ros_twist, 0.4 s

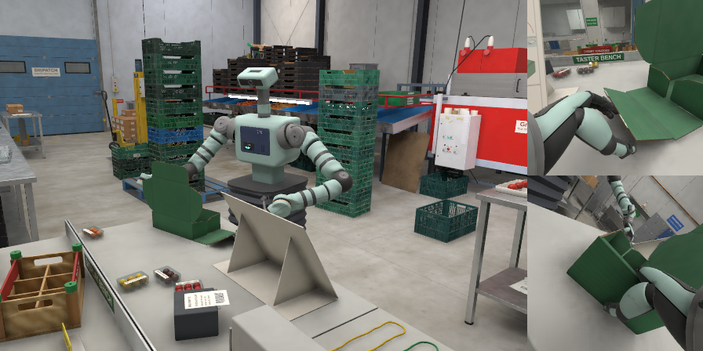R 501 -160 17, 0 21 -98, 2 98 21, 6, tips 12 31 103, 18 49 105, 3 50 105. L 445 242 29, 3 -66 -75, -100 -2 -2, 53, tips 13 -6 105, 18 -71 105, 3 -73 105. Base. Camera 1588 1293 655, -75 -62 -24, -64 77 1

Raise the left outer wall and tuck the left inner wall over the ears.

right_twist: {linear: {x: 0.000, y: -0.001, z: -0.001}, angular: {x: 0.00, y: 0.00, z: 0.00}}
right_gripper: {position: 0.000}
right_thumb: {thumb_x: 0.000, thumb_y: 0.000, thumb_z: 0.000}
right_index: {index_x: 0.000, index_y: 0.000, index_z: 0.000}
right_middle: {middle_x: 0.000, middle_y: 0.000, middle_z: 0.000}
left_twist: {linear: {x: 0.012, y: -0.033, z: 0.056}, angular: {x: 0.05, y: -0.39, z: -0.51}}
left_gripper: {position: 0.055}
left_thumb: {thumb_x: 0.000, thumb_y: 0.001, thumb_z: 0.001}
left_index: {index_x: 0.000, index_y: -0.005, index_z: 0.000}
left_middle: {middle_x: 0.000, middle_y: -0.003, middle_z: 0.000}
cmd_vel: {linear: {x: 0.000, y: 0.000}, angular: {z: 0.000}}
